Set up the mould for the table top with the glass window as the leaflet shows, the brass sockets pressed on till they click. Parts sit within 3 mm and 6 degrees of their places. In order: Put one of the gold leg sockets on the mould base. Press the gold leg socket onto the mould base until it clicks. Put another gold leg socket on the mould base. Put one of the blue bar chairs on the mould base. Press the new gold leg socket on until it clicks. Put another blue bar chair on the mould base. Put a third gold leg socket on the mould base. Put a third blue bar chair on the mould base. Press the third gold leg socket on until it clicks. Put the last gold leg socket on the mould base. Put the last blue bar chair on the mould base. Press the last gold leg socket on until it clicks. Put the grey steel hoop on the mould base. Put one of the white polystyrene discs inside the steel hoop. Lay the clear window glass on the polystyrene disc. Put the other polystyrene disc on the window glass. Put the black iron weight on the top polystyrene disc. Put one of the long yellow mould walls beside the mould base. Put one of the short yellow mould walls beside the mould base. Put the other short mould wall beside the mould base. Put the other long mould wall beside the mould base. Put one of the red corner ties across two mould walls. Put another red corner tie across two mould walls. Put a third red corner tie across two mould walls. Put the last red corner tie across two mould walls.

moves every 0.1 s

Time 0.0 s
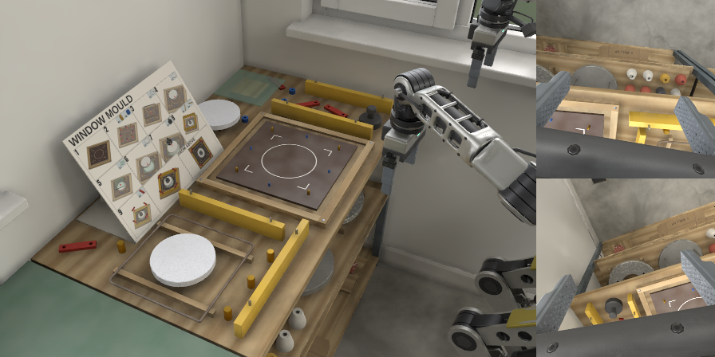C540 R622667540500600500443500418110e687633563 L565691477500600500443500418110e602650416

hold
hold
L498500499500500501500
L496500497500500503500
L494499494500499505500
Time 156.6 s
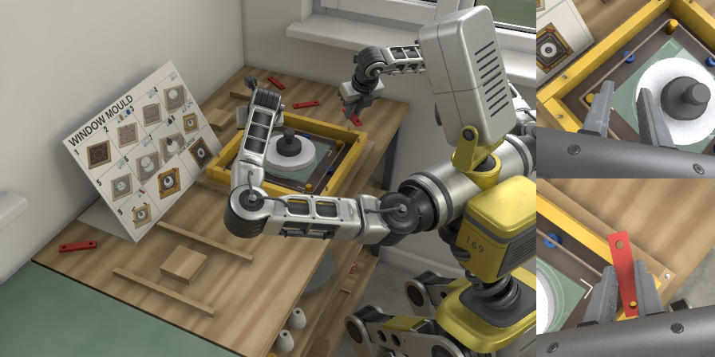C540 R555722580489594533594500533018e630680581 L484710548483577562598508517026e485686444

R503517481499504500500 L460502459504482502500
R501510492 L460502459504482502500
R500502498 L460502458505483502500
L459502458505484503500
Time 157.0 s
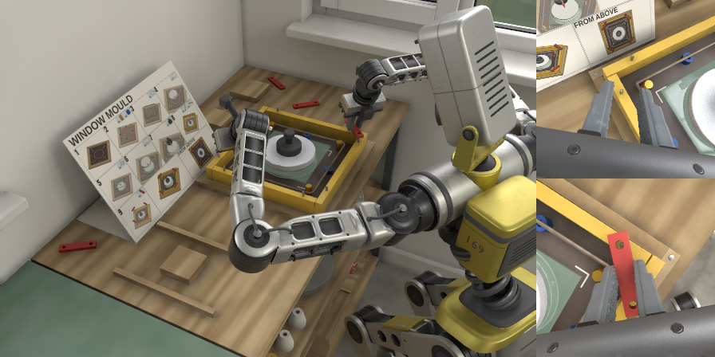C540 R556726575490594532596500530018e629681582 L467711530465572560590508543026e488693429

L459502458505485503500
L460502458505486502500
L460502457505487502500
L460502457505488503500e515516477
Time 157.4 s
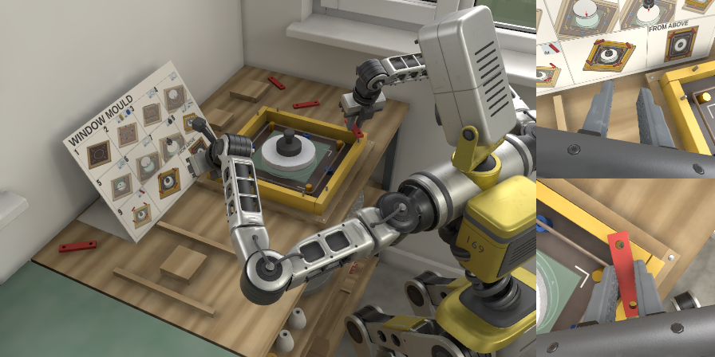C540 R556726575490594532595500530018e629681582 L450712513451566557579506561026e494700416

L461502458505489503500e515516481
L461502458505490502500e513513484
L461501458505491502500e513511485
L462503458504493501500e511510488
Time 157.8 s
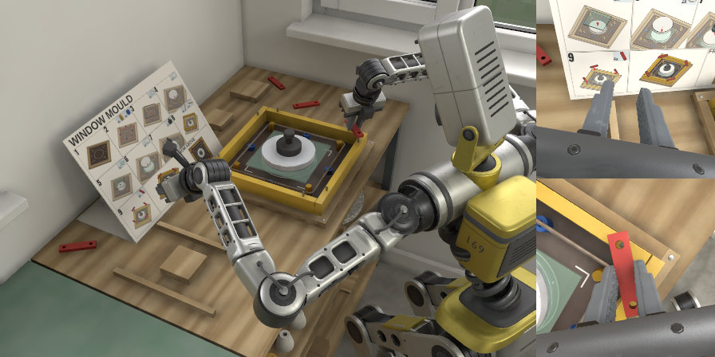C540 R556726575490594532595500530018e629681582 L433712495440560553569504573026e500706408

L461504460503494501500e507507493
L458506463503495502500e503504497
L455511470502495502500
L452517480502496501500
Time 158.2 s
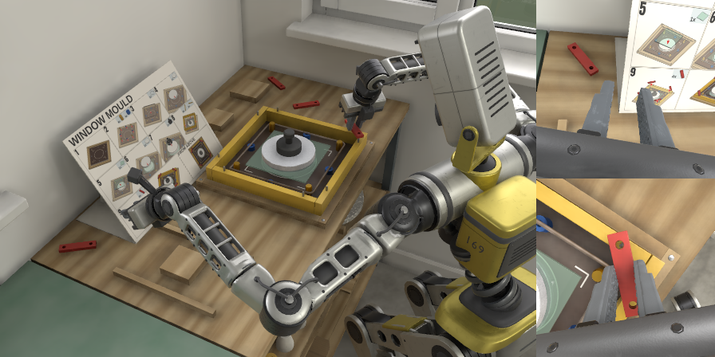C540 R556726575490594532595500530018e629681582 L415715480435556551563502578026e501708406

L451521492
L451525500501498500500
L453527507501498501500
L455528512
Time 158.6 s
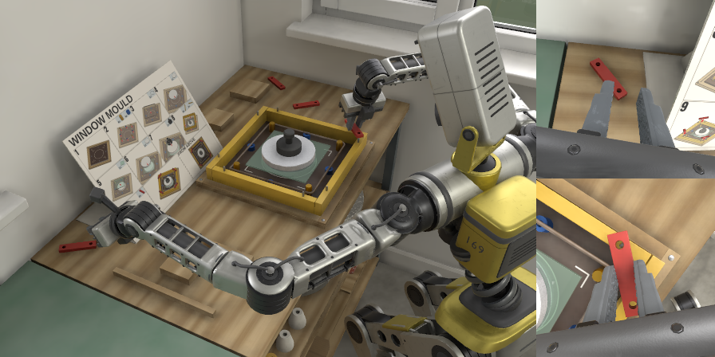C540 R556726575490594532595500530018e629681582 L394725479434555550560500580026e494701417

L459526514500499501500
L465522515
L471519514
L483513511
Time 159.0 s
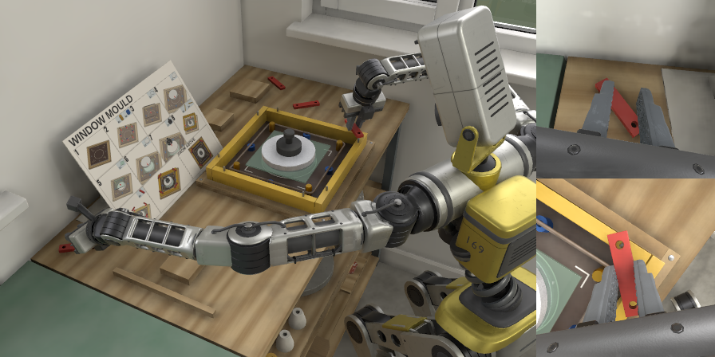C540 R556726575490594532595500530018e629681582 L378735484433555550560501580026e485699438

hold
hold
L500500501
hold
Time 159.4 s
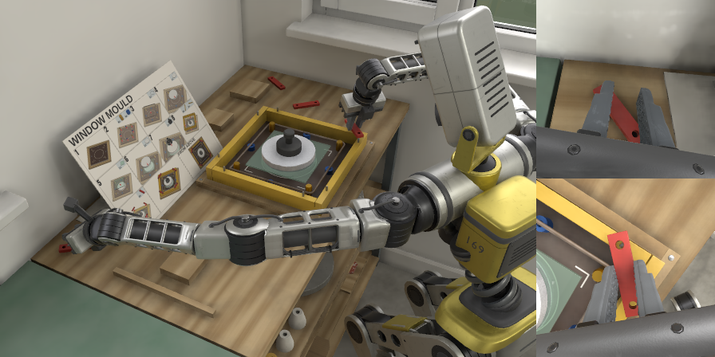C540 R556726575490594532595500530018e629681582 L377736485433554550560501580026e484700442

hold
R500502500 L501514501500500500532
R501505500499500500500 L501525501
R501508500 L501525500501500499500
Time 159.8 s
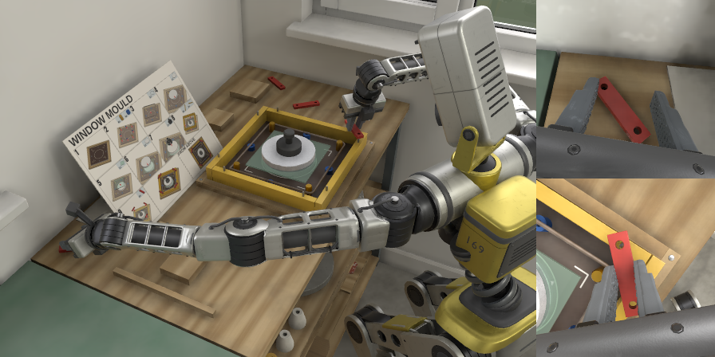C540 R556727575490594532595500530018e629682582 L377742485433555550560500580058e484702442

R501508500 L500515499
R500507500 L500507500
R500507500
R500507500
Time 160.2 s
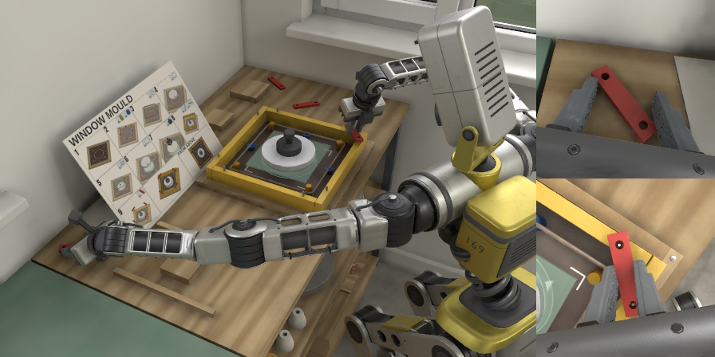C540 R556730575490594531595500530018e629684582 L377746485433555550560499580058e484704444

R500506500
hold
R500501500
hold
hold
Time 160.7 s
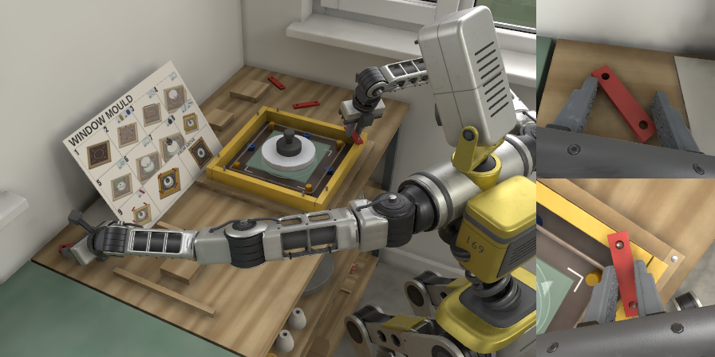C540 R556732575490594531596500530018e629684582 L377746485433555550560499580058e484704444

R500500500500500499510 L500500500500500500460
L500500500500500500460
R500500500500500500500 L500500500500500500460
L500502500500500500490
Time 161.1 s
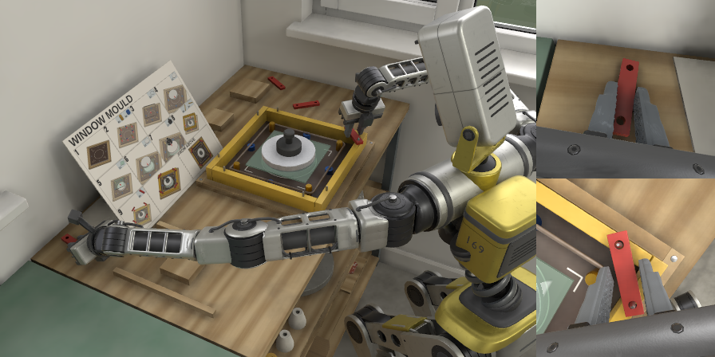C540 R556732575490594532596500530028e629684582 L377745485433554550560499580019e484704443

L500502500500500500491
L500502500499500500491
hold
hold
